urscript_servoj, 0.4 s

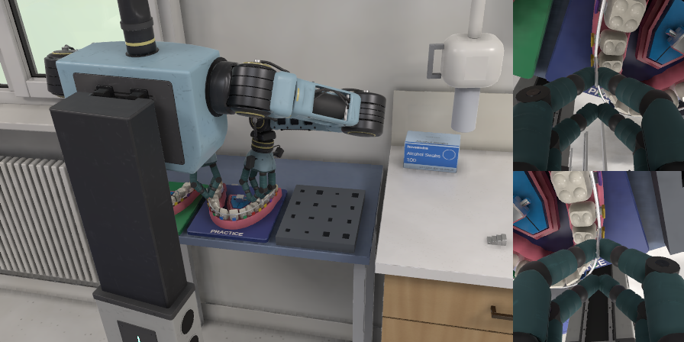R joints 58 47 -94 119 -108 75 0, 286 -115 97, -23 11 -97, -30 -95 -3, 0, tips 18 -5 129, 19 5 130, -19 5 130, -19 -6 130. L joints 78 28 -116 117 -105 56 36, 267 25 97, -19 -18 -96, 57 -82 4, 0, tips 19 3 131, 19 -7 131, -19 -6 131, -19 5 131. Torso joints 855. Base. Camera -851 -679 913, 78 38 -50, 40 -91 -8
servoj([1.0104, 0.8265, -1.6424, 2.0849, -1.8884, 1.3116, -0.0001]) # right
rq_move(255) # right
set_thumb([0.018, -0.005, 0.129]) # right
set_index([0.019, 0.005, 0.130]) # right
set_middle([-0.019, 0.005, 0.130]) # right
set_ring([-0.019, -0.006, 0.130]) # right
servoj([1.3554, 0.4936, -2.0302, 2.0506, -1.8264, 0.9813, 0.6263]) # left
rq_move(255) # left
set_thumb([0.019, 0.003, 0.131]) # left
set_index([0.019, -0.007, 0.131]) # left
set_middle([-0.019, -0.006, 0.131]) # left
set_ring([-0.019, 0.005, 0.131]) # left
set_torso([0.855])
set_base([0.000, 0.000, 0.0000])

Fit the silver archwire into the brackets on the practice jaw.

servoj([1.0040, 0.8229, -1.6446, 2.0754, -1.8903, 1.3032, -0.0064]) # right
set_thumb([0.018, 0.002, 0.127]) # right
set_index([0.019, -0.008, 0.124]) # right
set_middle([-0.019, -0.009, 0.122]) # right
set_ring([-0.019, 0.009, 0.122]) # right
servoj([1.3497, 0.4901, -2.0329, 2.0409, -1.8287, 0.9767, 0.6173]) # left
set_thumb([0.019, 0.000, 0.129]) # left
set_index([0.019, 0.002, 0.127]) # left
set_middle([-0.019, 0.001, 0.128]) # left
set_ring([-0.019, -0.002, 0.128]) # left
set_base([0.000, 0.000, 0.0002])
